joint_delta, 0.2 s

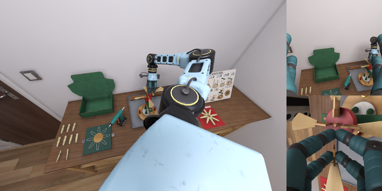R joints 89 102 -110 84 -66 90 -150, 262 -530 281, -19 45 -87, 56 -68 -47, 0, tips 19 -5 131, 19 8 131, -19 8 131, -19 -8 131. L joints 73 43 2 124 -79 79 -72, 349 134 830, 47 -88 -7, -88 -47 -1, 112, tips 19 66 131, 19 -66 131, -19 -66 131, -19 66 131. Torso joints 901. Base. Head -63 49. Camera 88 -71 798, 30 -58 -76, -89 -46 0

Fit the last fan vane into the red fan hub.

R493463498499489497538500t500502499i500497499m500495497r500505498 L499500500499500500499500 B500500500
